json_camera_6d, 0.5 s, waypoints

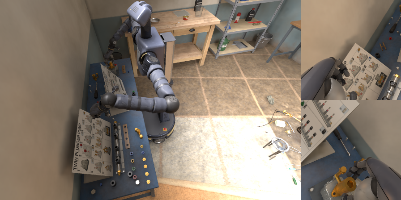R -424 -390 1528, 8 66 75, -72 56 -42, 38, tips 15 20 124, 24 73 126, 6 73 125, -10 41 59, -22 40 53. L -283 92 851, 3 63 77, 96 19 -20, 23, tips 17 -21 106, 16 -73 108, 6 -44 74, -10 -40 66, -21 -39 60. Base. Camera 1860, -4 -63 -77
{"right": {"position": [-0.424, -0.390, 1.528], "rotation": [0.693, 0.504, -0.516, -0.717, 0.557, -0.419], "gripper": 0.038, "thumb": [0.015, 0.020, 0.124], "index": [0.024, 0.073, 0.126], "middle": [0.006, 0.073, 0.125], "ring": [-0.010, 0.041, 0.059], "little": [-0.022, 0.040, 0.053]}, "left": {"position": [-0.283, 0.092, 0.851], "rotation": [0.274, -0.750, 0.602, 0.961, 0.193, -0.197], "gripper": 0.023, "thumb": [0.017, -0.021, 0.106], "index": [0.016, -0.073, 0.108], "middle": [0.006, -0.044, 0.074], "ring": [-0.010, -0.040, 0.066], "little": [-0.021, -0.039, 0.060]}, "base": [0.000, 0.000, 0.000]}

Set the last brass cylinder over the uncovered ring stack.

{"right": {"position": [-0.424, -0.402, 1.514], "rotation": [0.693, 0.504, -0.516, -0.717, 0.557, -0.419], "gripper": 0.039, "thumb": [0.015, 0.020, 0.124], "index": [0.024, 0.074, 0.126], "middle": [0.006, 0.073, 0.125], "ring": [-0.010, 0.040, 0.064], "little": [-0.022, 0.040, 0.057]}, "left": {"position": [-0.283, 0.093, 0.852], "rotation": [0.285, -0.745, 0.604, 0.958, 0.198, -0.207], "gripper": 0.022, "thumb": [0.016, -0.020, 0.107], "index": [0.016, -0.073, 0.108], "middle": [0.006, -0.044, 0.074], "ring": [-0.010, -0.040, 0.066], "little": [-0.021, -0.039, 0.060]}, "base": [0.000, 0.000, 0.001]}
